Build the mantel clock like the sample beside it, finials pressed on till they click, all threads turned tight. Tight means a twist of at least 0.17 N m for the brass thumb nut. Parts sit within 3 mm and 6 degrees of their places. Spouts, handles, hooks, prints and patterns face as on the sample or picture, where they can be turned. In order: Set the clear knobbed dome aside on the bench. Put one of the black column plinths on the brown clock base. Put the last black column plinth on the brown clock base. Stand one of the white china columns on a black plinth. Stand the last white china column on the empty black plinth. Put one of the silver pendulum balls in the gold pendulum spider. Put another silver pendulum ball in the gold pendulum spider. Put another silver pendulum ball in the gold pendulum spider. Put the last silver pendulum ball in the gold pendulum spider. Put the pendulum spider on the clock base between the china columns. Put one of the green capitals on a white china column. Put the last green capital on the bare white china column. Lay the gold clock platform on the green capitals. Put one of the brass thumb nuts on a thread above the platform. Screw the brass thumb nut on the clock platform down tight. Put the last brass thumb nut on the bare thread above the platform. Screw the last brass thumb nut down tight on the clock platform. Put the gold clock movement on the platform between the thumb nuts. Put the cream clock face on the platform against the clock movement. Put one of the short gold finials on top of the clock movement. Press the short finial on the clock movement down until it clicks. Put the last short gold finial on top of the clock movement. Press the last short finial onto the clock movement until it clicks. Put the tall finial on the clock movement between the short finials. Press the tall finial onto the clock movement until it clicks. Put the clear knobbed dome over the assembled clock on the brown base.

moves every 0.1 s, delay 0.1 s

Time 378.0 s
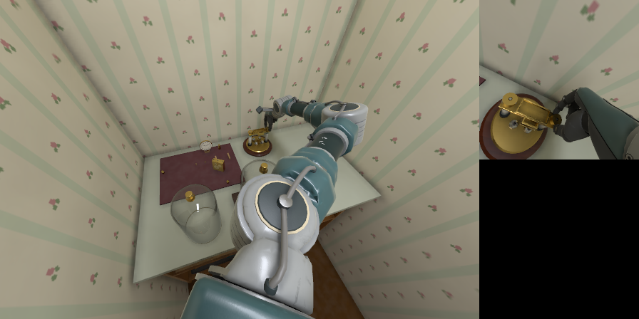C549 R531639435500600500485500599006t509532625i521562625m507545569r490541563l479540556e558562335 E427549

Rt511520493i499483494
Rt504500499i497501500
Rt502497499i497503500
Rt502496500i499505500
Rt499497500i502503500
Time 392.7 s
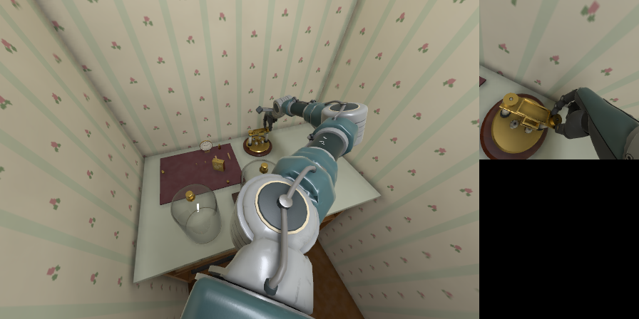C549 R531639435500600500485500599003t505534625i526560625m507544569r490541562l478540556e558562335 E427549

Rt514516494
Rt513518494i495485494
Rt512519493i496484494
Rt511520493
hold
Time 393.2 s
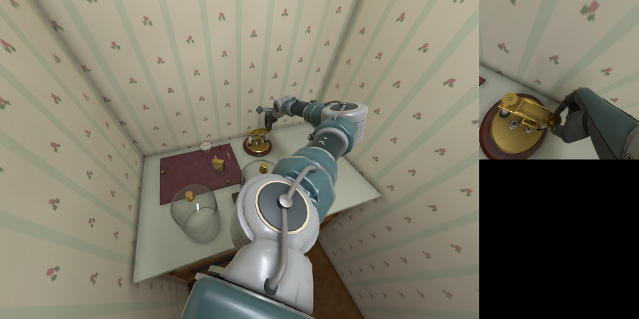C549 R531639435500600500485500599008t514531625i517564625m507544569r490541562l478540556e558562335 E427549

Rt500499499i498502500
Rt499496499i499505500
Rt498496500i500505500
Rt494498500i505503500
Rt489502500i511499500
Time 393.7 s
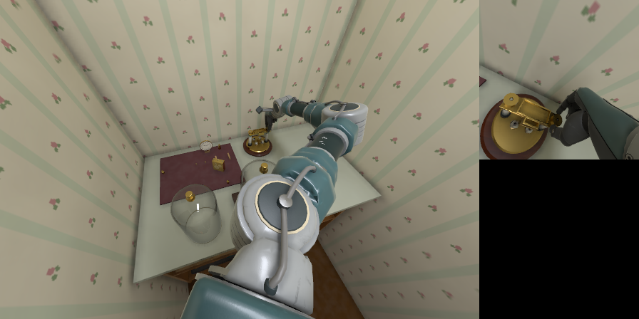C549 R531639435500600500485500599014t515527624i515568625m507544569r490541562l478540556e558562335 E427549

Rt486506500i514495500
Rt489508500i510493500
Rt498510500i503491499
Rt507514498i495486496
Rt513517497i492482494
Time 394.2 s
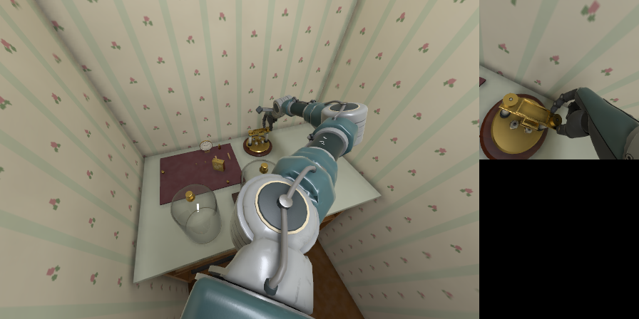C549 R531639435500600500485500599003t501535625i530562625m507544569r490541562l478540556e558562335 E427549

Rt515512498i493487496
Rt515511498
Rt515512497i495488495
Rt514514496i495487495
Rt514515495i495487494
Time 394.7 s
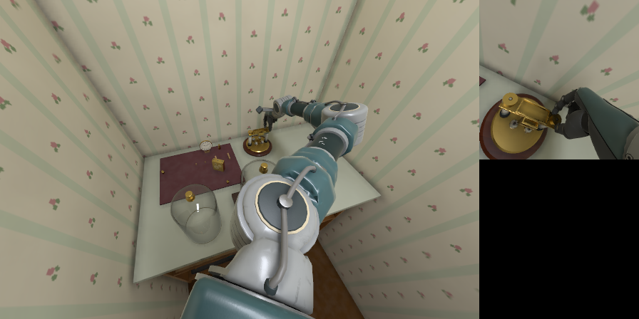C549 R531639435500600500485500599003t506534625i525560625m507544569r490541562l478540556e558562335 E427549

Rt514516494i495486494
Rt514518493i496485493
Ri497484494
Ri498484494
Rt505500500i496502500
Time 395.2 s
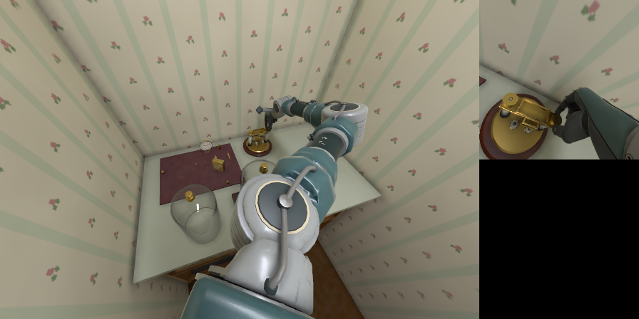C549 R531639435500600500485500599007t511532625i518563625m507544569r490541562l478540556e558562335 E427549

Rt505497500i498505500
Rt504496499i499506500
Rt499497499i503504500
Rt491500500i508500500
Rt487504500i513496500
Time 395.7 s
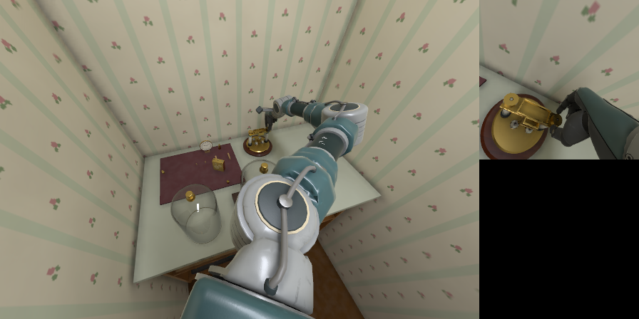C549 R531639435500600500485500599014t514527624i517569625m507544569r490541562l478540556e558562335 E427549

Rt487507500i513493500
Rt494508500i506492500
Rt504512499i498489498
Rt511516498i492483495
Rt513517497i492483494
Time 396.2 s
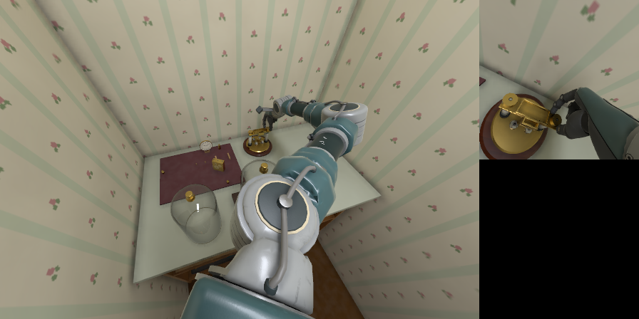C549 R531639435500600500485500599001t502536624i528559625m507544569r490541562l478540556e558562335 E427549

Rt515511498i495489496
Rt515512497i495489495
Rt516512497
Rt515514495i494488494
Rt515515495i494487494
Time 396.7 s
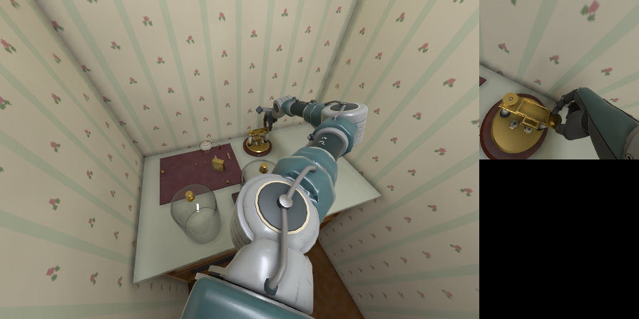C549 R531639435500600500485500599002t504535624i525560625m507544569r490541562l478540556e558562335 E427549

Rt515516494
Rt515517494i496485494
Rt515518494
hold
Rt508498500i498504500
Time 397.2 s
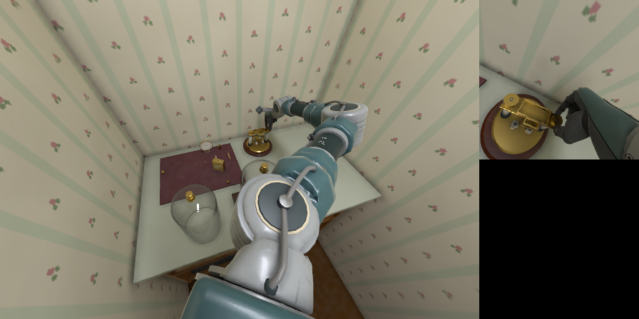C549 R531639435500600500484500599007t508532624i516562624m507544569r490541562l478540556e558562335 E427549

Rt508495500i499507501
Rt506496500i501506500
Rt496499500i506503500
Rt488503500i511498500
Rt486506500i513494500
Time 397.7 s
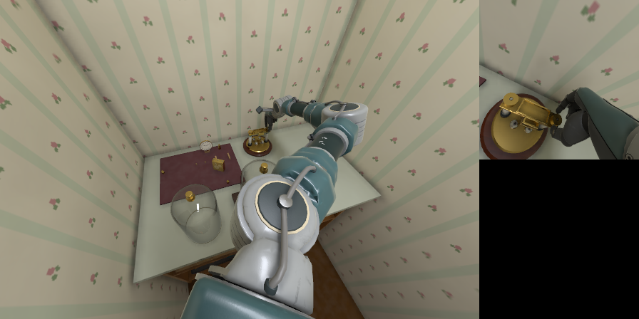C549 R531639435500600500485500599014t512527624i519569625m507544569r490541562l478540556e558562335 E427549

Rt491508500i509493500
Rt500510500i501490499
Rt509515498i494486496
Rt514518496i492482494
Rt515512498i494488496
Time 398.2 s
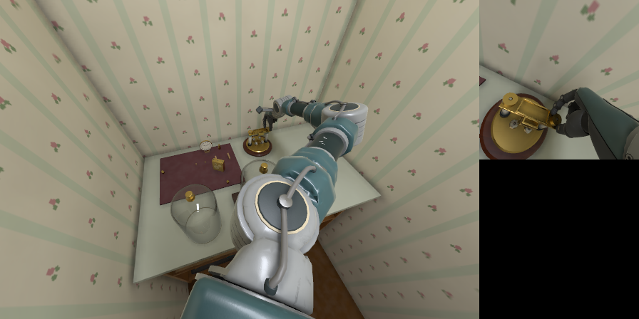C549 R531639435500600500485500599000t502536625i528559624m507544569r490541562l478540556e558562335 E427549

Rt515511498
Rt516512497i494488495
Rt515514496
Rt515515495i494487494
Rt515517494i495487494
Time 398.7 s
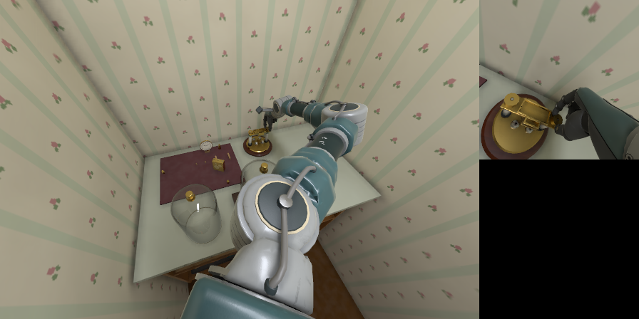C549 R531639435500600500484500599003t505534625i524560625m507544569r490541562l478540556e558562335 E427549

Ri495487494
Rt515519494
Rt514520493
Rt508500500i497505501
Rt507496500i497508501
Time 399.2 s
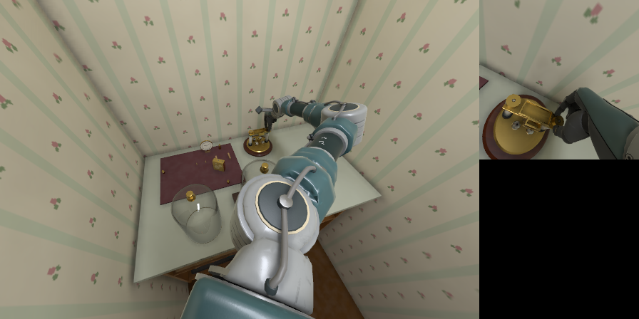C549 R531639435500600500484500599007t509531624i518561624m507544569r490541562l478540556e558562335 E427549

Ri498508501
Rt498498500i503504500
Rt490501500i509500500
Rt486505500i513495500
Rt488507500i512493500
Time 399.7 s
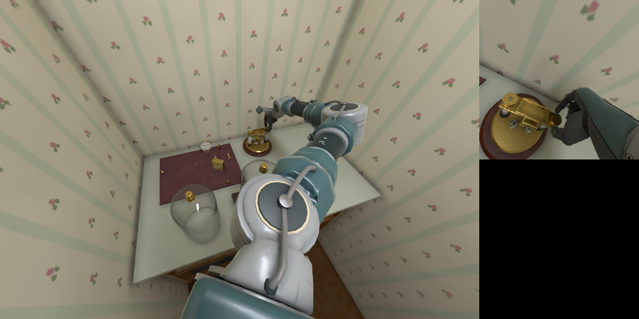C549 R531639435500600500485500599014t508528625i522569625m507544569r490541562l478540556e558562335 E427549

Rt496509499i505491499
Rt506513498i497488497
Rt513517497i492483494
Rt515512498i492486495
hold
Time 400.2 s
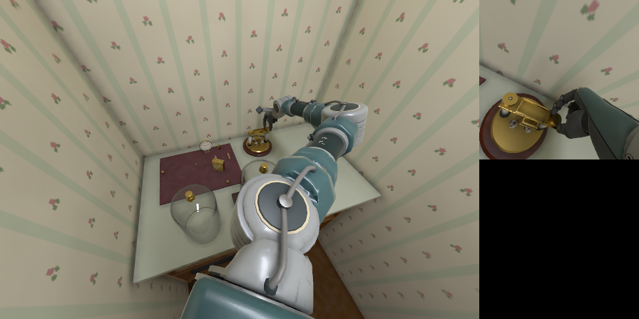C549 R531639435500600500485500599000t503537624i528559624m507544569r490541562l478540556e558562335 E427549

Rt515511497
Rt516512497i495488495
Rt517513496
Rt517514495i495487494
Rt518515495i495487494
Rt518516495
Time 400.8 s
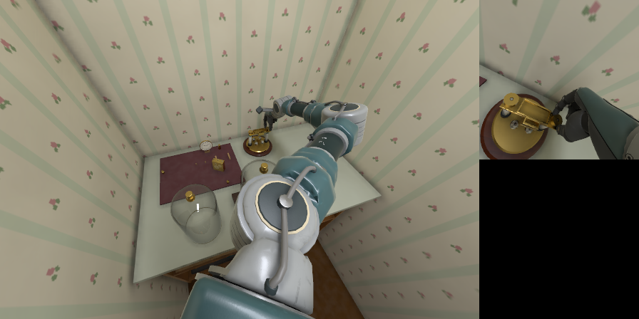C549 R531639435500600500484500599002t502535623i522560624m507544569r490541562l478540556e558562335 E427549

Ri496486495
Rt514516495i498486495
Rt514509498i498493498
Rt514498501i498504500
Rt514494501i498508500
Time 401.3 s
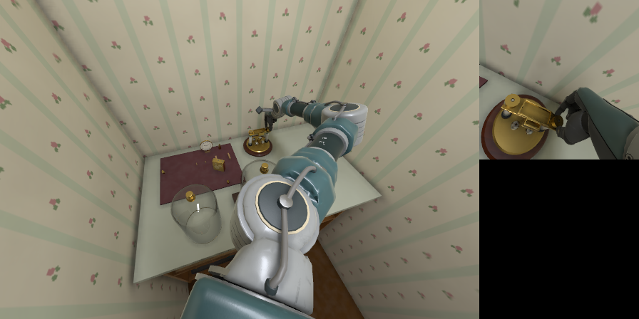C549 R531640435500600500484500599006t502532623i517561624m507544569r490541562l478540556e558562335 E427549

hold
hold
hold
hold
hold
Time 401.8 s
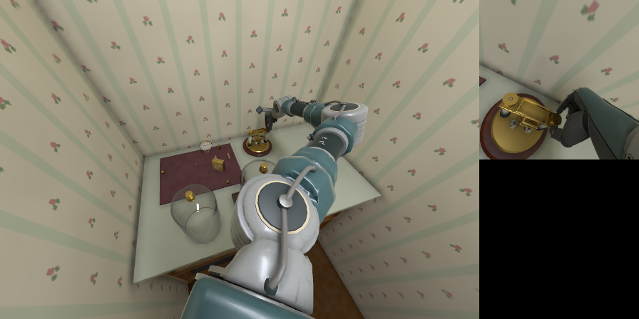C549 R531639435500600500485500599015t515527624i515569624m507544569r490541562l478540556e558562335 E427549

Rt500499501i500499501m499499504r500500502l500500501
Rt500498501m499499505r500499503l501498503
Rt500500501i500502501r500499504l501499503
R499499498503500500500t500505500i500496500
R499499498506500501500t500506500i500495500r500500501l500500501
R499499498506500501500t500506500
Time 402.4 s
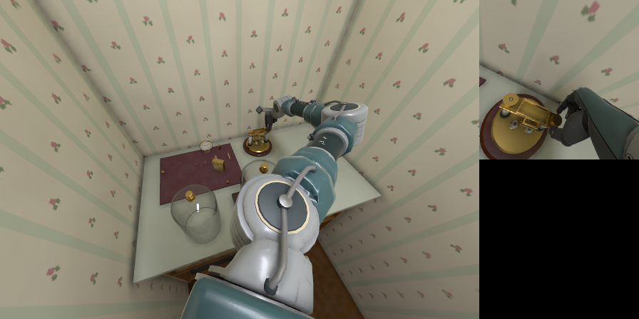C549 R531639435500600501485499599015t515527625i515570626m506543574r490540566l479539559e558562335 E427549

R499499498t500500499i500495500
Ri500494500
Rt501509498i501492498
Rt502522494i503482494m500500497r500500498l500500498
Rt503533488i505474488r500500497l501500497
